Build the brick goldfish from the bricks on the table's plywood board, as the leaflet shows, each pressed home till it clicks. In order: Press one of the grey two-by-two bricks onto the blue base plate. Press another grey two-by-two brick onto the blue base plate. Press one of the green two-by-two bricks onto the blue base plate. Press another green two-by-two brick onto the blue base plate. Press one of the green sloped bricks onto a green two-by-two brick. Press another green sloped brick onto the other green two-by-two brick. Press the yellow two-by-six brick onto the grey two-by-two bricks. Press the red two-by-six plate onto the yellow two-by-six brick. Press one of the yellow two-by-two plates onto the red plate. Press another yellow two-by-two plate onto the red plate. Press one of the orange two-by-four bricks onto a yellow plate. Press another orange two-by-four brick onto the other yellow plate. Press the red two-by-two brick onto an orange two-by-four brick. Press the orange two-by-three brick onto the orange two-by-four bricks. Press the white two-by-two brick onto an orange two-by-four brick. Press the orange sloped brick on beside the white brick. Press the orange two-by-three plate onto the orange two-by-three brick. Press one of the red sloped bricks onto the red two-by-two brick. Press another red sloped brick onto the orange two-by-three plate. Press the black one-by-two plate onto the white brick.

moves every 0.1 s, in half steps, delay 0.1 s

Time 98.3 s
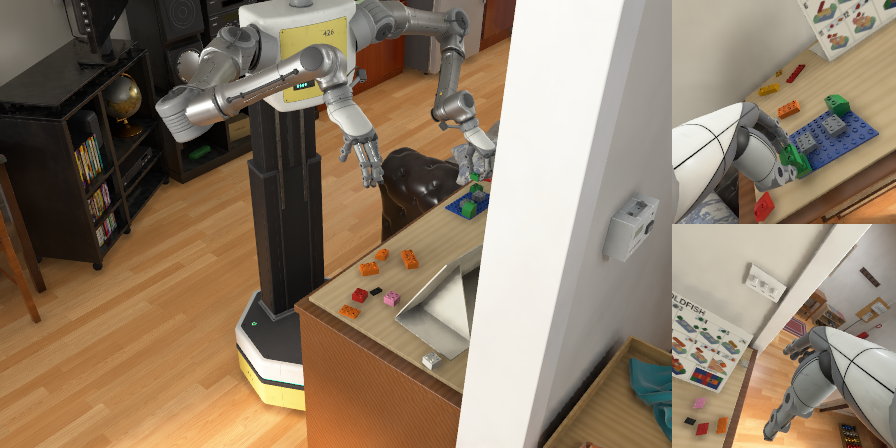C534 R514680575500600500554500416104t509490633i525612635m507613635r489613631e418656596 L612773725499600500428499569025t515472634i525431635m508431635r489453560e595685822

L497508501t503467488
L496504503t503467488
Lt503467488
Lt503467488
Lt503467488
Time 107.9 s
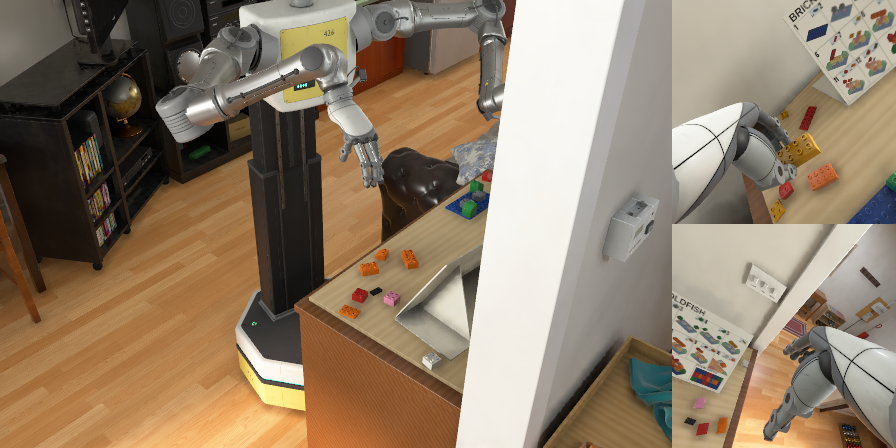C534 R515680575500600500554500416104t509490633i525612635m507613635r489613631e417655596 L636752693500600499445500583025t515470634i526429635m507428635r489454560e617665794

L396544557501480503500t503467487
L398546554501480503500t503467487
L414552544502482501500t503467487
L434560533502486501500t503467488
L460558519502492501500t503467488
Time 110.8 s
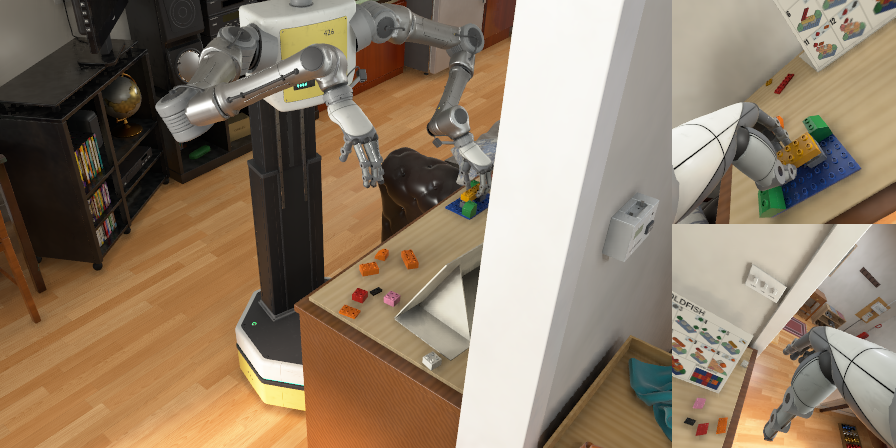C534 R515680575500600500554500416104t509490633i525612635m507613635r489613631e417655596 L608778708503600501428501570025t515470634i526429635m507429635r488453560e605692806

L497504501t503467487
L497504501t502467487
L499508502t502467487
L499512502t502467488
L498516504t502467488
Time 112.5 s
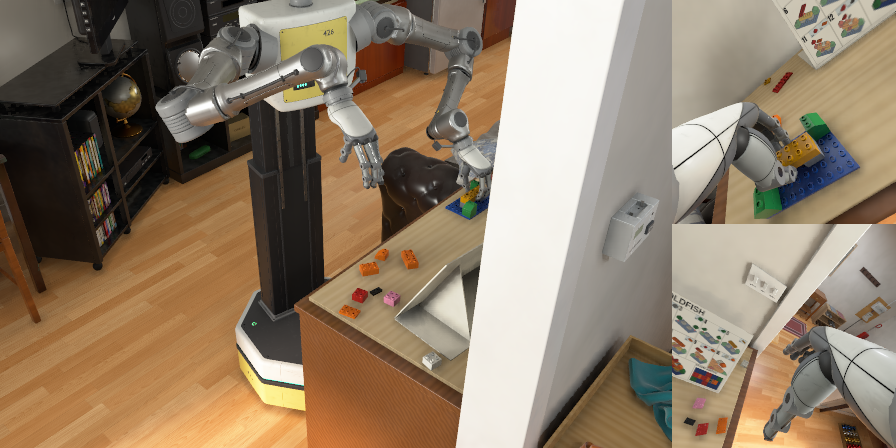C534 R515680575500600500554500416104t509490633i525612635m507613635r489613631e418656595 L608780708503600501428502570029t515473634i526428635m506428634r488453560e604694805

L496494503t500499500
L497490501t500503500i500496500m500497500
L497486501t499507499i500491500m500491500r500502504
L500478500t499507500r500501505
L502466501t500503500i500496500m501496500r500501506
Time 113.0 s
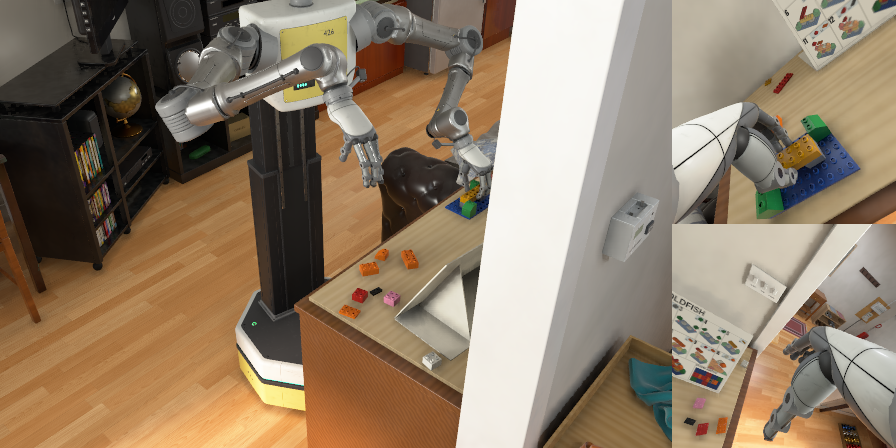C534 R514680575500600500554500416104t509490633i525612635m507613635r489613631e417655596 L607778708503600501428502570037t514477634i526424635m506424634r489454561e605693806

L504464500m501500501r501501506
L504474497i500500501
L502484496t500499501r500501504
L501492498t500499500r500501502
Lt500499500
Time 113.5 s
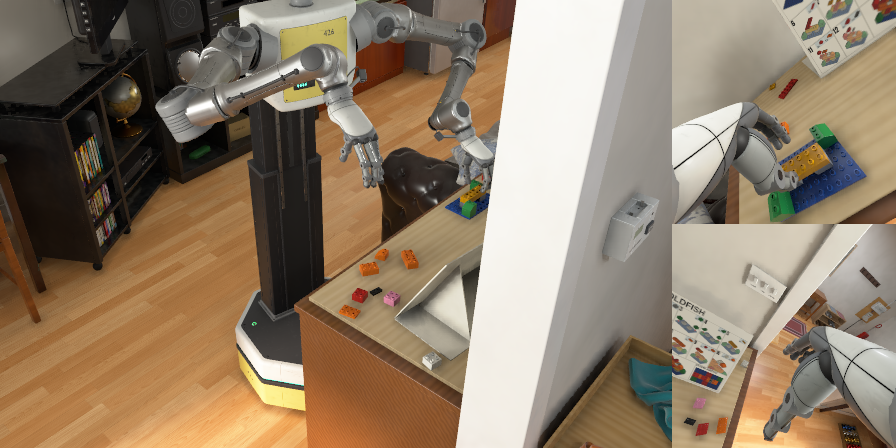C534 R515680575500600500554500416104t509490633i525612635m507613635r489613631e417655596 L609771708503600501428502570044t514480634i526419635m507420635r489456569e607688806

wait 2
Lt500501500i500499500
Lt499507502i498491502m499510494
Lt497518502i495481502m498524478
Lt496526500i493474499m499530458
Lt497523497i494479496m501520455
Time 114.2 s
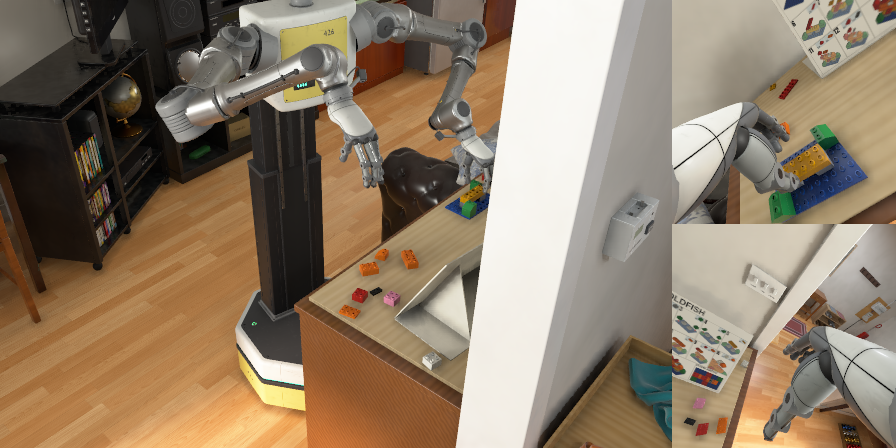C534 R515680575500600500554500416104t509490633i525612635m507613635r489613631e417655596 L609771707503600501428502570050t512487636i524408638m505433626r489456571e607688806

Li495489497m501507472
Lm501501489
Li499497499m500500496
Lm500500498
L501498498t501494501i500506501
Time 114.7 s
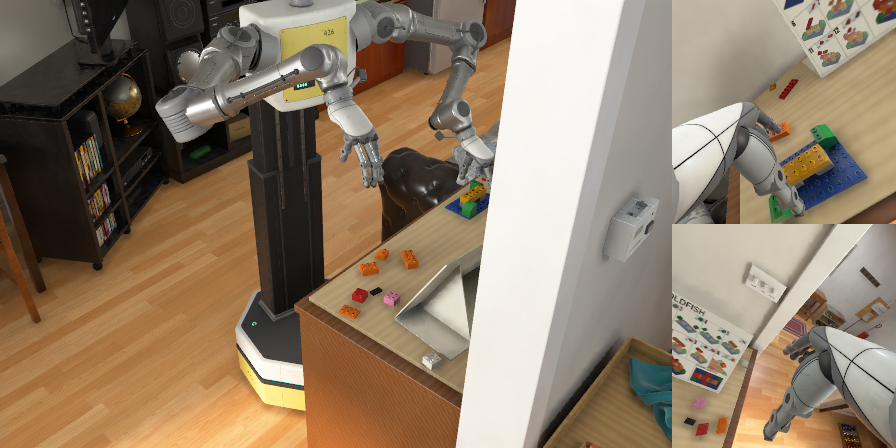C534 R515680575500600500554500416104t509490633i525612635m507613635r489613631e417655596 L609771707503600501428502570073t509510633i516388634m506453581r489456571e607688806

L504498491500498500500t502491501i500510501
L512496479500496500500t502489501i500511501
L520494467500492500500t502490500i500509500
L530492450500488500500t502490498i500510497e516526452
L539492434500484500500t502490495i500510494e519532436
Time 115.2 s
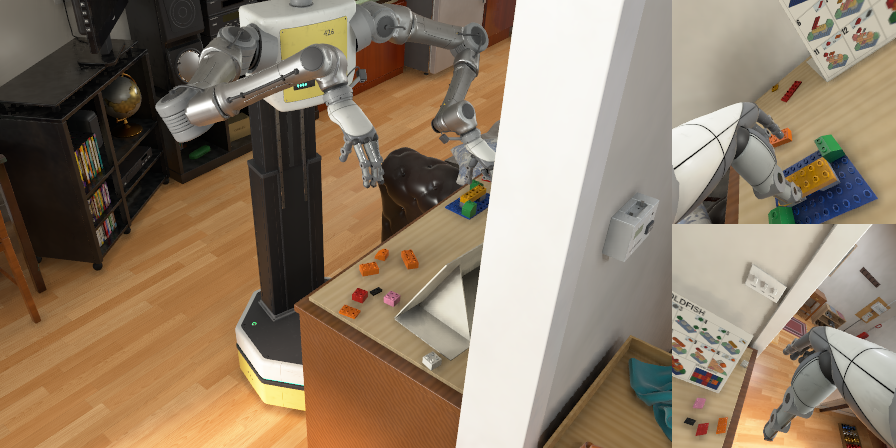C534 R515680575500600500554500416104t509490633i525612635m507613635r489613631e417655596 L612771703503600501426501567054t511498634i516401636m506453580r489456571e608690802

L551490420500482500500t502491492i500510491e518538423
L559488406499478502500t502491490i500509491e517542406
L563486397497476501500t502491493i500509494e516542395
L566484392498476499500t502491496i500504497e511538386
L567484390498476499500i500503499e506534379
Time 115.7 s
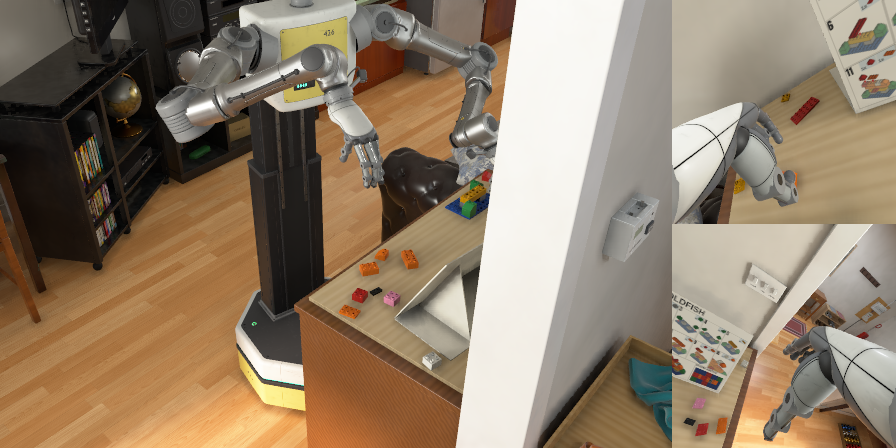C534 R515680575500600500554500416104t509490633i525612635m507613635r489613631e418655596 L628768677500600501414500551027t515480623i517420624m506453580r489456571e613700780

L567484390498476499500t499501503i500502500e501526375
L563494399498478499500t499497503i502510498m500500498r500500498e495522378
L558508408498480499500t499504499i500502500m501500500r500500501e486520383
L541526435499486497500t500500498r500500501e480520409
L520542467t500501498m500500501
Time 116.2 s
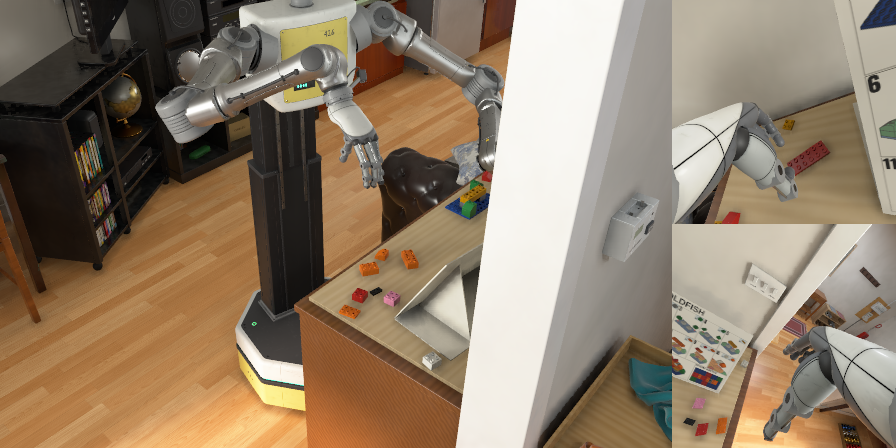C534 R515680575500600500554500416104t509490633i525612635m507613635r489613631e417655596 L646768649498600500405498532022t515478623i518426623m507453580r489457571e612706749

L506544492t500498499i500500501
L500534504t500491498i501509498m500500498r500500498
L499520506t500498500i500499500m499500500r500501500
L499508502i500497500m500500501r500500501
L499502502t499502501m500500501r500500501
